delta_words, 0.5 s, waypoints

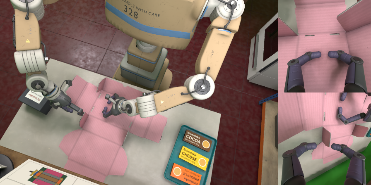R -229 773 192, 36 89 -28, 84 -44 -32, 36, tips 0 -28 130, 0 25 130. L -112 853 256, -59 76 25, 39 0 92, 16, tips 0 16 126, 0 -16 127. Base. Camera 854, 6 93 36, 100 -6 0

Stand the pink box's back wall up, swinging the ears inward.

R right 17 up 1 near 24 tipnear 3 cw 5 tipleft 24 close 10t500505499i500496499 L right 4 down 10 away 1 tipaway 0 open 6t500503503i500498503 B500500500
